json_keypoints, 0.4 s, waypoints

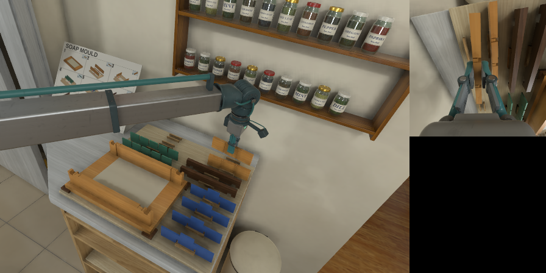R 820 -635 104, 6 -1 -100, -99 12 -6, 11. Camera 142 -755 639, 76 26 -60, 42 -90 13
{"arm": {"points": [812.9, -633.9, 224.1, 835.0, -637.2, 105.1, 804.2, -633.6, 103.4]}}

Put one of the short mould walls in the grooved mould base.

{"arm": {"points": [715.9, -584.7, 257.6, 727.2, -593.5, 138.1, 711.1, -581.6, 137.3]}}
